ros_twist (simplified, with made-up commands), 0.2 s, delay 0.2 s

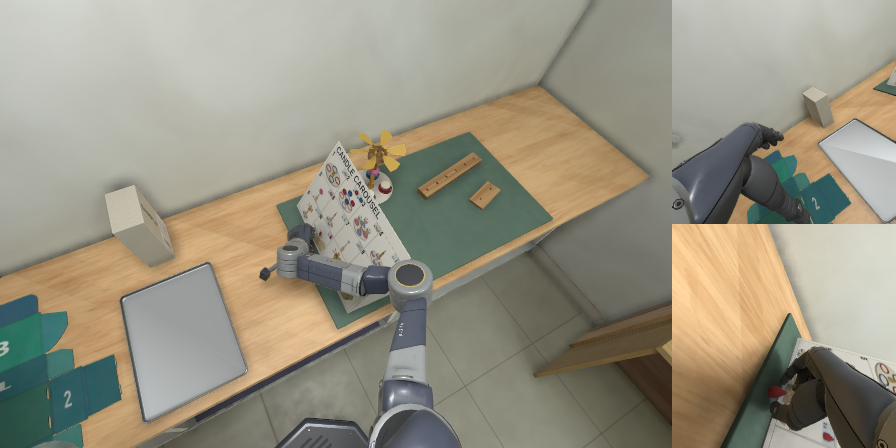R 595 -424 33, -15 -48 -87, 95 -30 0, 15, tips 15 25 125, 15 68 126, 6 43 74, -10 40 66, -21 39 60. L 601 289 418, 2 -23 -97, -93 35 -10, 96, tips 15 12 123, 21 -106 124, 4 -106 125, -13 -107 122, -28 -104 102. Base. Camera 199 -142 981, 36 -36 -86, -66 -75 4

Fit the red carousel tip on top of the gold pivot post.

right_twist: {linear: {x: 0.000, y: -0.002, z: -0.007}, angular: {x: 0.00, y: 0.00, z: 0.00}}
right_gripper: {position: 0.016}
right_thumb: {thumb_x: 0.000, thumb_y: 0.000, thumb_z: 0.000}
right_index: {index_x: 0.000, index_y: 0.000, index_z: 0.000}
right_middle: {middle_x: 0.000, middle_y: 0.000, middle_z: 0.000}
right_ring: {ring_x: 0.000, ring_y: 0.000, ring_z: 0.000}
right_little: {little_x: 0.000, little_y: 0.000, little_z: 0.000}
left_twist: {linear: {x: 0.000, y: 0.000, z: 0.000}, angular: {x: 0.00, y: 0.00, z: 0.00}}
left_gripper: {position: 0.096}
left_thumb: {thumb_x: 0.000, thumb_y: 0.000, thumb_z: 0.000}
left_index: {index_x: 0.000, index_y: 0.000, index_z: 0.000}
left_middle: {middle_x: 0.000, middle_y: 0.000, middle_z: 0.000}
left_ring: {ring_x: 0.000, ring_y: 0.000, ring_z: 0.000}
left_little: {little_x: 0.000, little_y: 0.000, little_z: 0.000}
cmd_vel: {linear: {x: 0.000, y: 0.000}, angular: {z: 0.00}}
